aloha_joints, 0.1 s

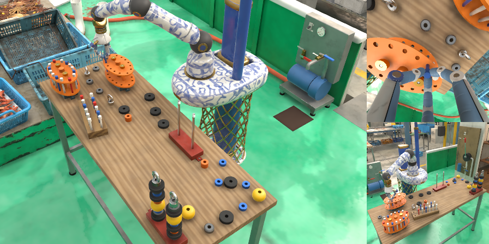R joints 27 51 -43 82 37 63 12, 382 -431 171, 0 3 -100, 0 -100 -3, 9, tips 0 -14 144, 11 6 143, -9 5 144. Torso joints 578. Base. Camera 1098 1300 1326, -44 -60 -67, -82 58 1
[0.477, 0.892, -0.754, 1.427, 0.653, 1.106, 0.216, 0.06, 0.000, -0.014, 0.144, 0.011, 0.006, 0.143, -0.009, 0.005, 0.144, 0.578, 0.000, 0.000, 0.000]

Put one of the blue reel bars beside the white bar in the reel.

[0.484, 0.914, -0.736, 1.443, 0.670, 1.064, 0.204, 0.09, 0.000, 0.007, 0.131, -0.014, -0.009, 0.124, 0.015, -0.010, 0.123, 0.578, 0.000, 0.000, 0.000]
